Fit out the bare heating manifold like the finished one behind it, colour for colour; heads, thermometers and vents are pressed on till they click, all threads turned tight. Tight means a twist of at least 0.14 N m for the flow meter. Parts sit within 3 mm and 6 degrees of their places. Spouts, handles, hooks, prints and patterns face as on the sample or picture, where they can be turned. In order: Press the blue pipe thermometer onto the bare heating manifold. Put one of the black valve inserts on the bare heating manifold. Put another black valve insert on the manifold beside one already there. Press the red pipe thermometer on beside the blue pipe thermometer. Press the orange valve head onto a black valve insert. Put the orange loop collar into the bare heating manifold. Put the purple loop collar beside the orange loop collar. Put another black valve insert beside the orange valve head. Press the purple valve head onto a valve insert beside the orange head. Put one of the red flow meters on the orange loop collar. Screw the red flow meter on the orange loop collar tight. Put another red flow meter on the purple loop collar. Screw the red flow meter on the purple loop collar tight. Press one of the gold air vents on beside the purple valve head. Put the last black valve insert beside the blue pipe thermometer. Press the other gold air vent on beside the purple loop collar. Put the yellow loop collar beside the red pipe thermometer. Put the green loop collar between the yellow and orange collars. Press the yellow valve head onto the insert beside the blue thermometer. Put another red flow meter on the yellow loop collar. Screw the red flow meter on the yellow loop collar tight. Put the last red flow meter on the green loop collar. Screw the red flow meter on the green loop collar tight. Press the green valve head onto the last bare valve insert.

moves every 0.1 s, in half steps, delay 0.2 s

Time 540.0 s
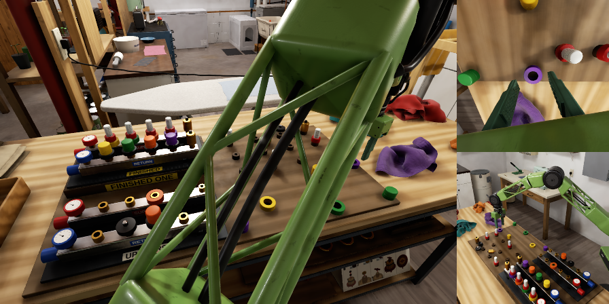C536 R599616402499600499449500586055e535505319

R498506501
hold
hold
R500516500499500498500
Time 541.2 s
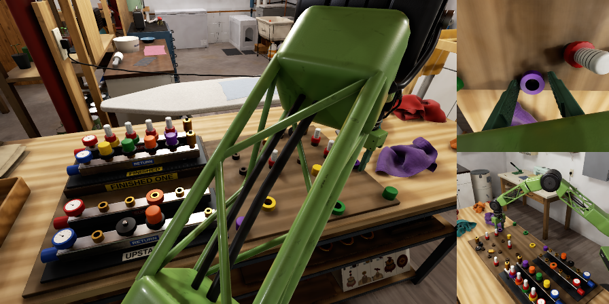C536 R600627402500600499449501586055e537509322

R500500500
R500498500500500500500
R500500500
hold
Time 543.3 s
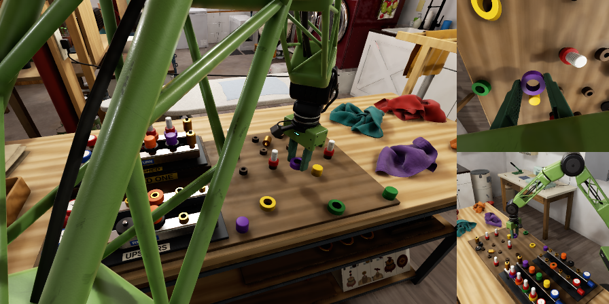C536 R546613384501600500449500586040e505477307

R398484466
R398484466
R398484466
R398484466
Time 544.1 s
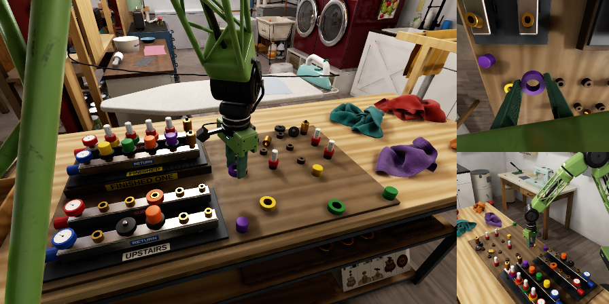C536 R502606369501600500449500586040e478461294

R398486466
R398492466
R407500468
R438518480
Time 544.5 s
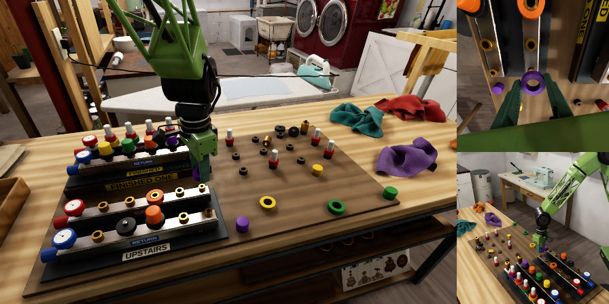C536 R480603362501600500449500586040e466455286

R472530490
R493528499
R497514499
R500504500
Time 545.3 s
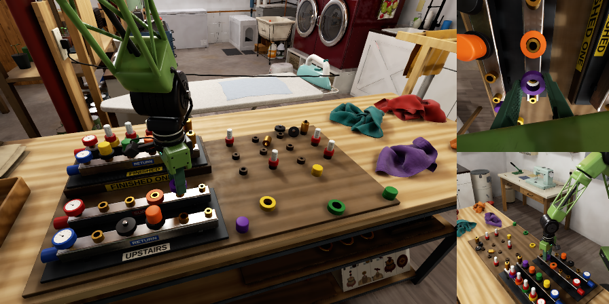C536 R468609358500600500449500586040e459455287

R500504500
R500510500
R500514500499500503500
R500514500
R500518500500500500500
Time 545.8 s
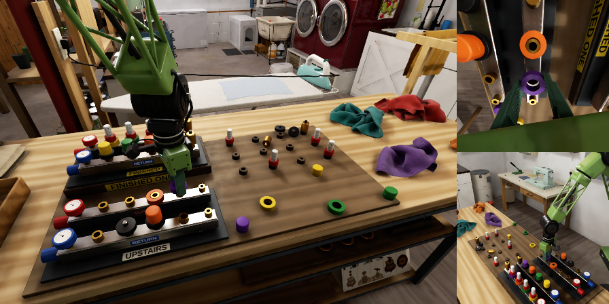C536 R468611358500600500449500586040e460455288

R500524500
R500528500
R500524500501500502511
hold
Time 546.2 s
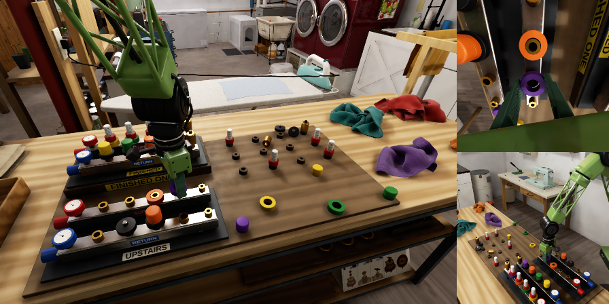C536 R468613358501600500449501586040e460456290

R498500501
hold
hold
hold
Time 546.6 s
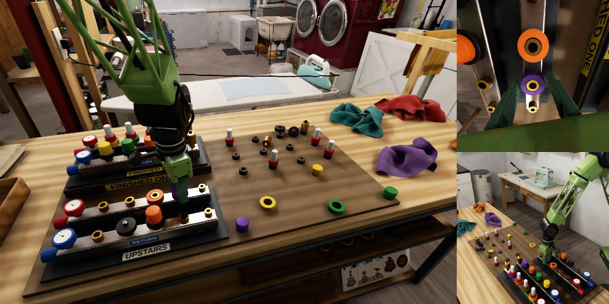C536 R468615358500600500449500586051e460458292

hold
hold
R500484500
R504468505500498500503
R526462526500488500500
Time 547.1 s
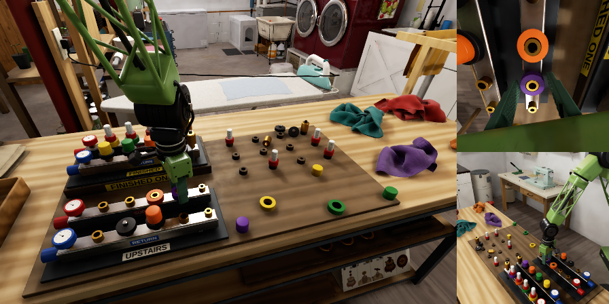C536 R468615358500600500449500586051e460458292

R549470558500476500500
R564484573498468501500
R568494578500462500500
R570500582500460500500
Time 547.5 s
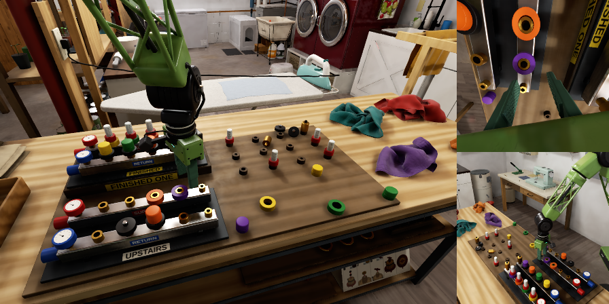C536 R475608366500600500439500579054e462457290

R570500582500460500500
R570502582502460499500
R569502580502460499500
R569500580502460499500
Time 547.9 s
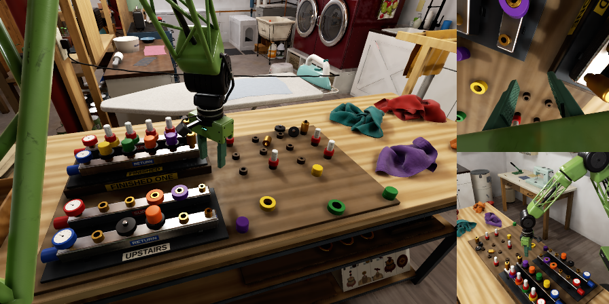C536 R490607384499600499418500558054e471464301

R570502582502460499500
R570502582502460499500
R569502580500460500500
R569500580499462498500
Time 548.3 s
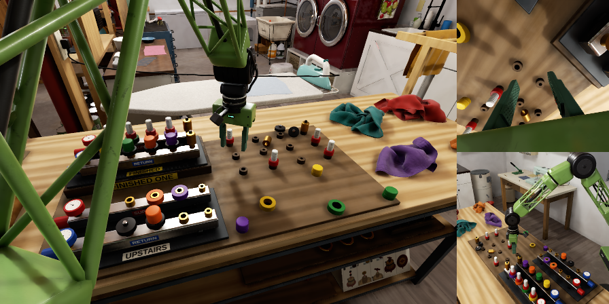C536 R505607401500600500405500531054e479473312

R570500582502462499500
R567500581502460499500
R569502580502460499500
R570502582502460499500
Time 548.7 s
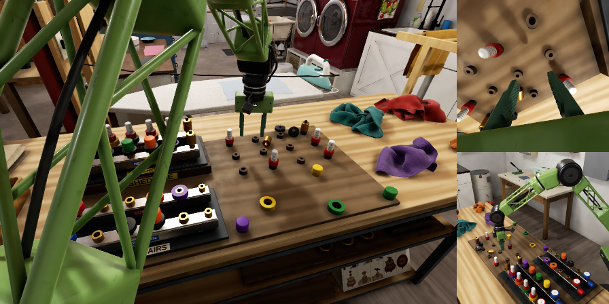C536 R522607421500600499400500498054e490487326

R570502582502460499500
R569502580500460500500
R569504580500462500500
R566512577502466499500
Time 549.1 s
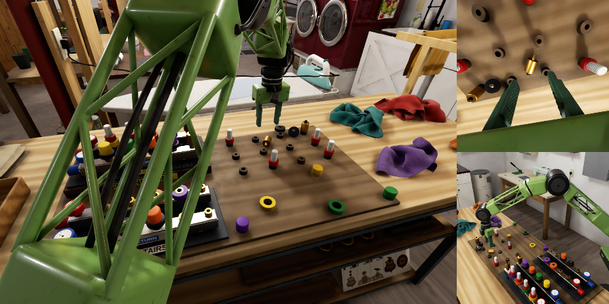C536 R535607436500600500404500471054e496499335

R556520568502472499500
R534528542502484499500
R515530516
R503520501
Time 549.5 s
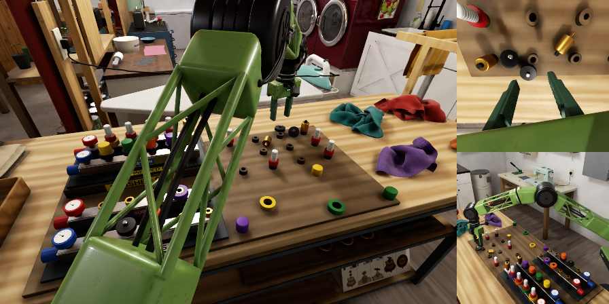C536 R549611452500600499414500449054e506521348

R501514502
hold
hold
hold
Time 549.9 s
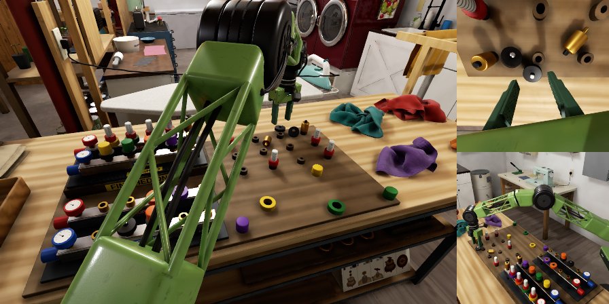C536 R549615453500600500414500449054e507523349

hold
R500520500
R502540499
R502544499
R500534500
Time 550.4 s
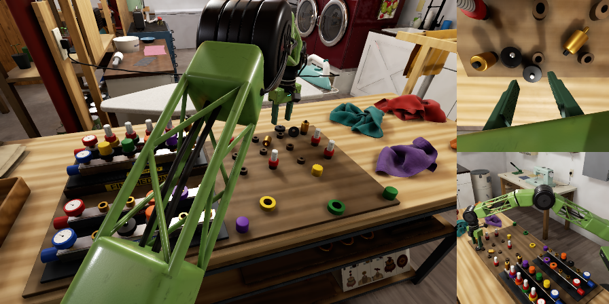C536 R549617452500600500414500449054e507524349

R500524500
R500518500
hold
hold
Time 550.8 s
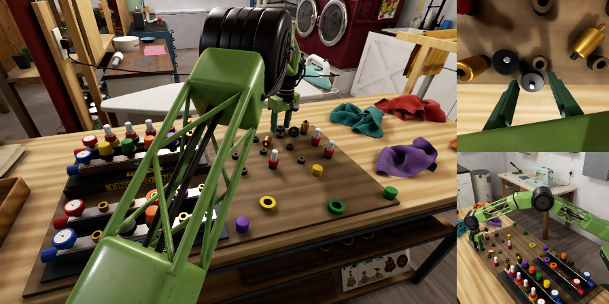C536 R549624453500600500414500449054e508526350

R500500500498502501475
hold
R500500500500500500500
hold
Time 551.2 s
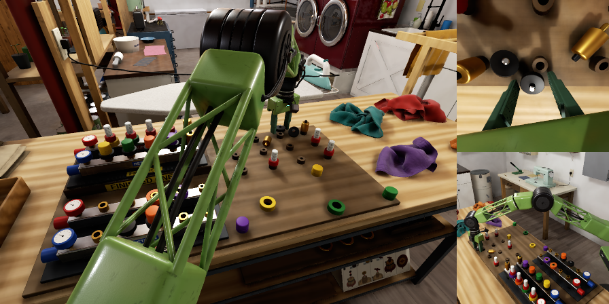C536 R549624452500600500414500450054e508526351

R500500500
hold
R500498500
R500486500
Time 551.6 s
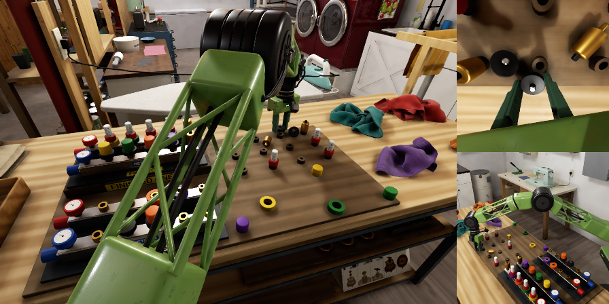C536 R549624452500600500414500450039e508526351

R496472495
R482462471500496500500
R461460442500492500500
R449464422503490501500
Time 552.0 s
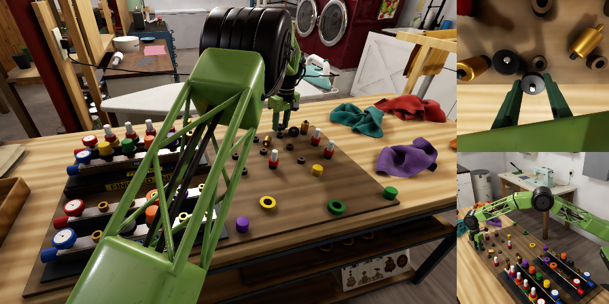C536 R549622452500600500414500450039e507525350

R442476416501490502500
R441484412501488502500
R441486412501488502500
R440484410501488502500
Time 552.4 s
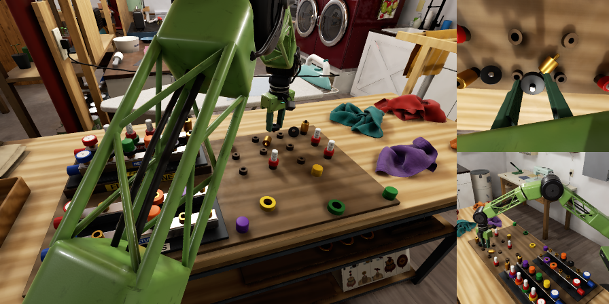C536 R539615437500600501417500444039e501505338

R441484412498488501500
R441484412498488501500
R442484411501488502500
R442484409501488502500
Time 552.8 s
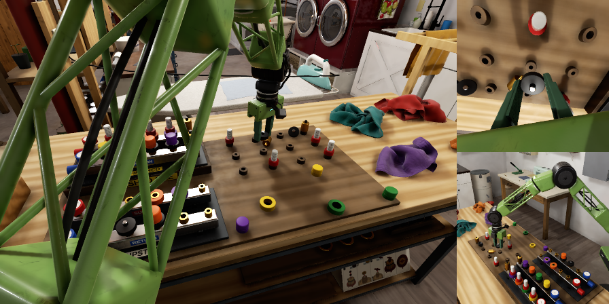C536 R526612418499600502423501437039e493487325

R440484410499488503500
R439486413499488503500
R441486412501488502500
R442484411501488502500
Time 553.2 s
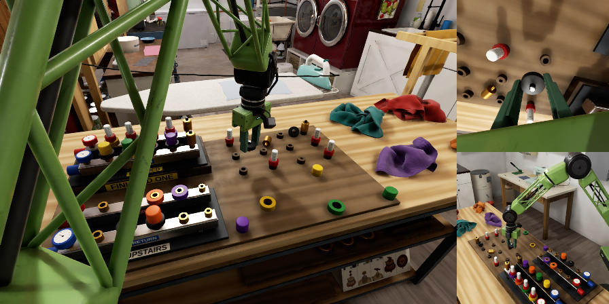C536 R514609398498600503429501430039e485474311

R442484411499488503500
R441486412499488503500
R441486412501486502500
R441484412501488502500
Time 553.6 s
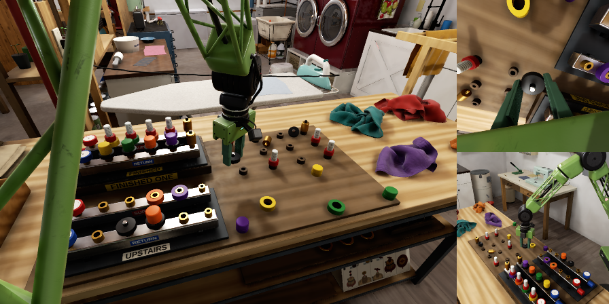C536 R501606379497600503435500424039e478463297

R441484412499488503500
R441486412499488503500
R441488412501488502500
R443492413501488502500
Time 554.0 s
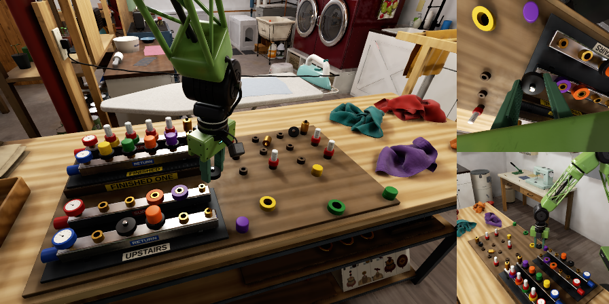C536 R486602357495600504444500417039e468452279

R446502420498490501500
R464518448
R484530476
R498526494
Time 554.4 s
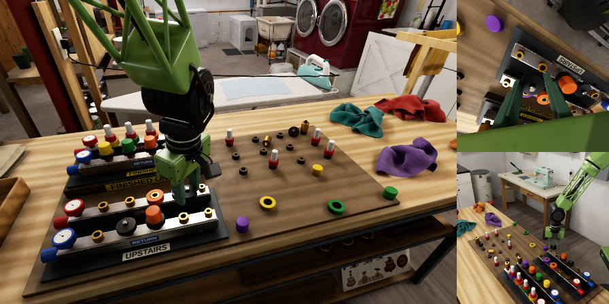C536 R476601341494600504450501413039e463448269

R500514500
R500506500
hold
hold
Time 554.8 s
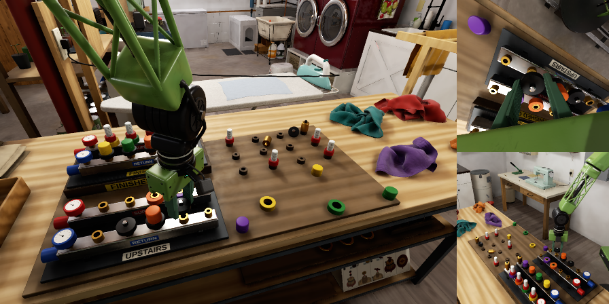C536 R474606338494600503450500413039e463449271

R500500500
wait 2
R502506499499500498500
R504512498498500496500
R503514501
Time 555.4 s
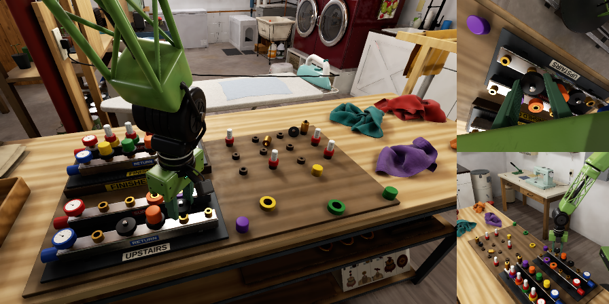C536 R474607338494600503450500413039e463449271

R503512501
R500514500
R500516500
R500518500
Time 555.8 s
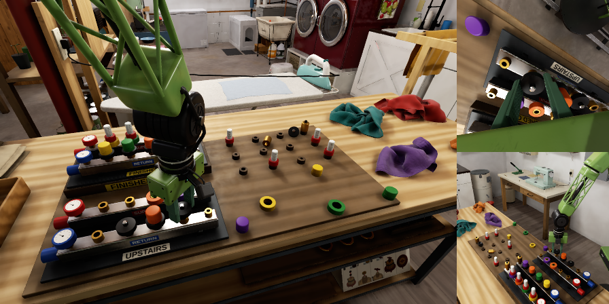C536 R474609338496600502450500413039e464450274

R500520500
R499522498
R501524497
hold
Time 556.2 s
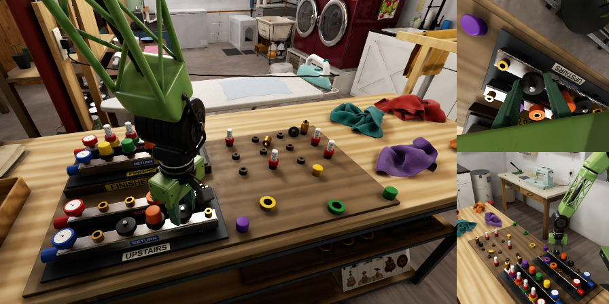C536 R474612338496600503450500413039e464451276

hold
R499512498
R499506498
hold
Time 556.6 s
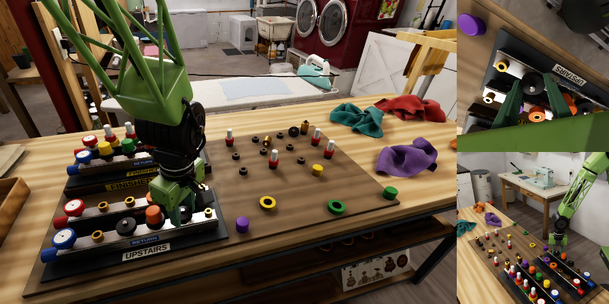C536 R474613338496600503450501413039e464451277

R500504500498500501511
hold
hold
hold
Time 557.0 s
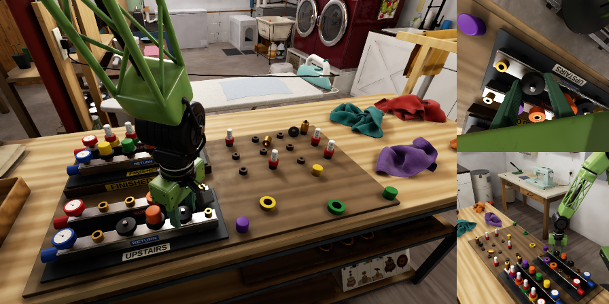C536 R474613338496600503450500413047e464451277

R499494498
R500470500
R508446499500500500494
R545456504499500498500
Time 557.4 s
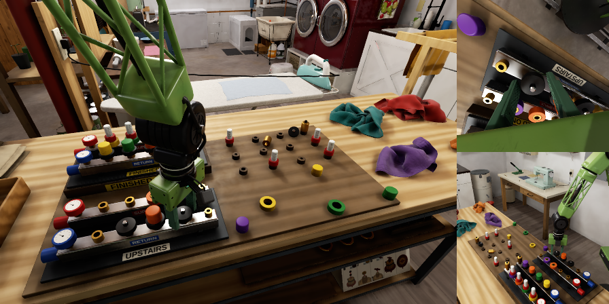C536 R474612338496600502450500413050e464451277

R582484510498500496500
R602510513497500497500
R605522509498498496500
R603534510498500496500
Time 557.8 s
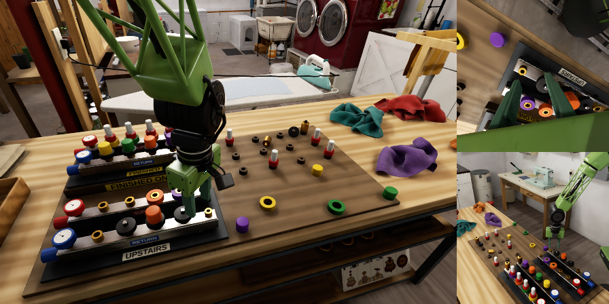C536 R486605339497600502450500413044e467449271

R590540509498500496500
R558540505
R524536501
R504526500
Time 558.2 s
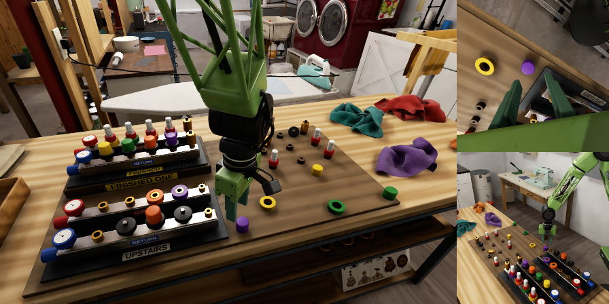C536 R506613341499600500451500413044e479454279

R501516502499500498500
R500506500
hold
hold
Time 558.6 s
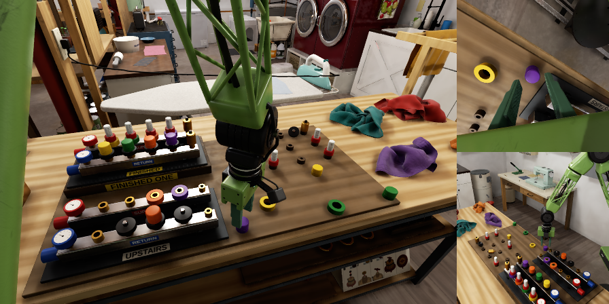C536 R508617341500600500451500413044e483457284

hold
R502520499
R502538499
R502540499
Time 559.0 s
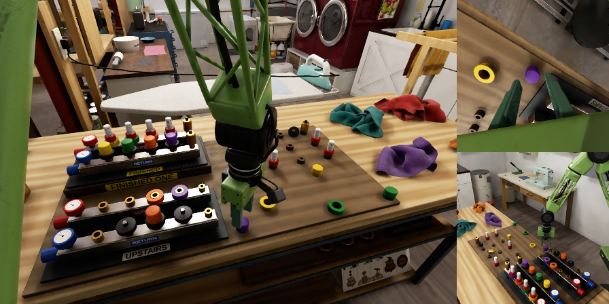C536 R508618341500600500451500413044e483457284

R499528498
R500518500
R501514502
hold
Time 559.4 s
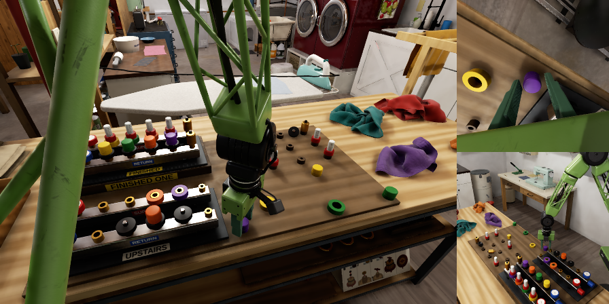C536 R508626341500600500451500413044e486461290

R500502500
R500500500500500500475
hold
hold
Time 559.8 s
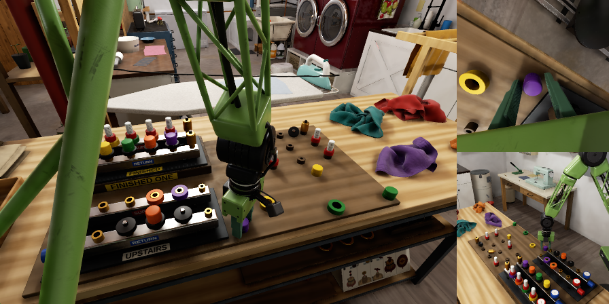C536 R508626341500600500451500413044e486461291

hold
hold
hold
hold
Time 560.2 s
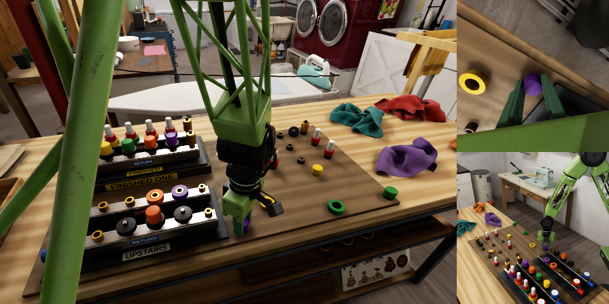C536 R508626341500600500451500413030e486461291

R500492500
R497480499
R484456498
R464436497
R442428495
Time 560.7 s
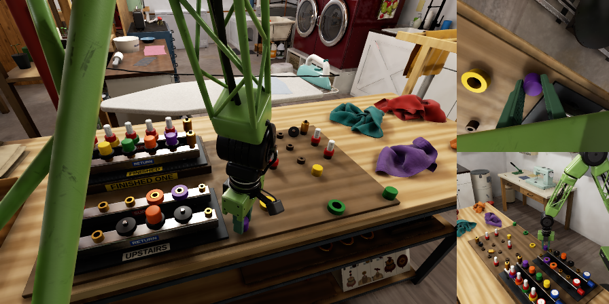C536 R508624341500600500451500413029e485460289

R426432493
R417440493
R412444490
R411452493501500502500
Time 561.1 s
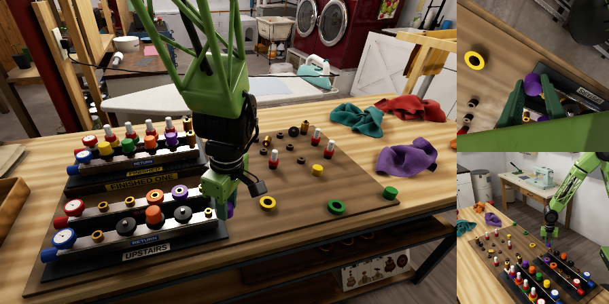C536 R496610340500600500451500413029e474452277

R415462493
R444492495
R473520498
R494526500
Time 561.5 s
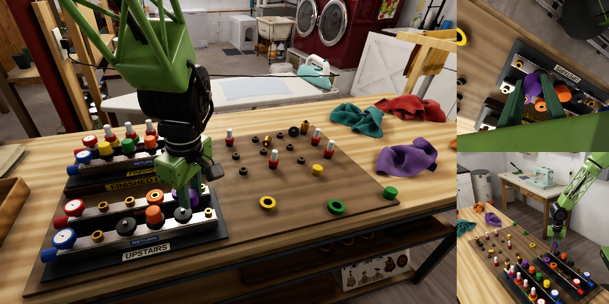C536 R476599338500600501451501413029e461447266

R498514501
hold
R500502500
hold
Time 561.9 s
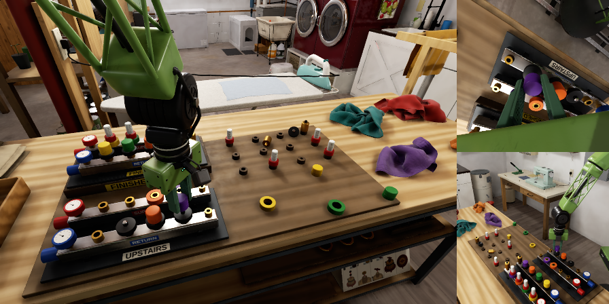C536 R474603338499600501451500413029e462448269

hold
hold
R503506501
R502512499
R502514499
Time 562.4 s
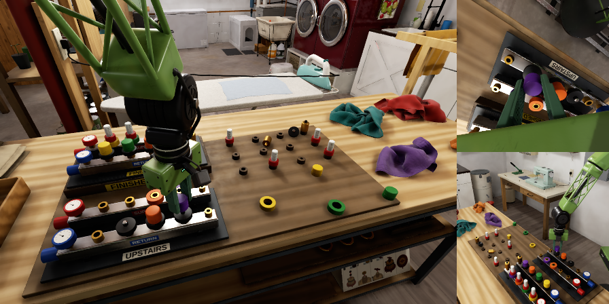C536 R474603338499600501451500413029e462448269

R500514500
R500518500
R500520500
R500520500
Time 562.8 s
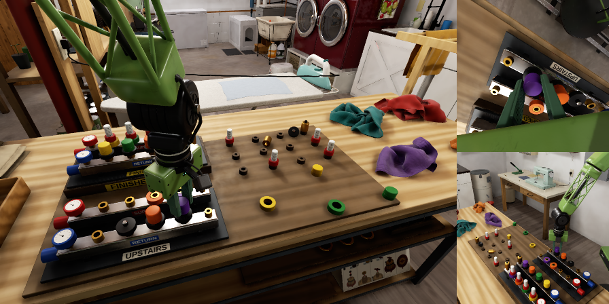C536 R474606338499600501451500413029e462449271

R500524500
hold
hold
R502516499
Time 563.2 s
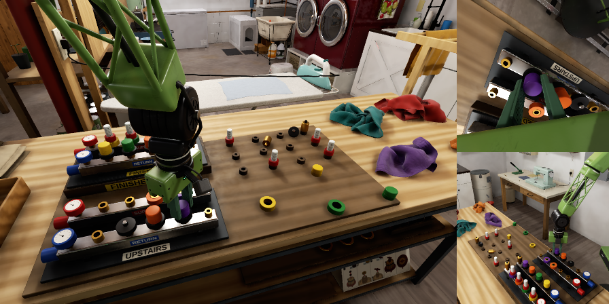C536 R474608338499600500451500413029e463449274

R502508499
R502506499
R501504502499500498510
hold
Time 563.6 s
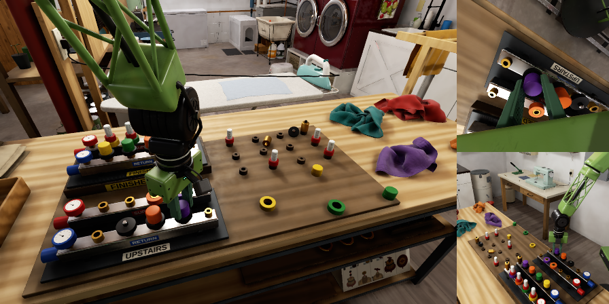C536 R474608338499600501451500413029e462449273

hold
hold
R499494498
R500474500
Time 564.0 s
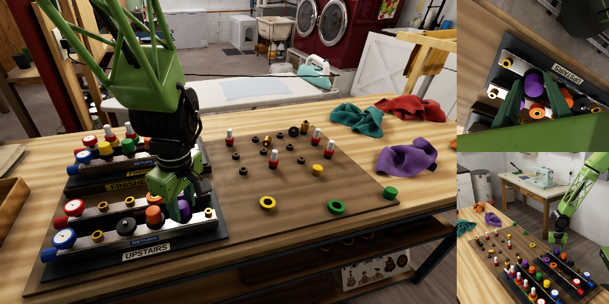C536 R475609338500600500451500413040e462450274

R506452504500500500504
R530452527500498500500
R559468554500496500500
R576486571498496501500
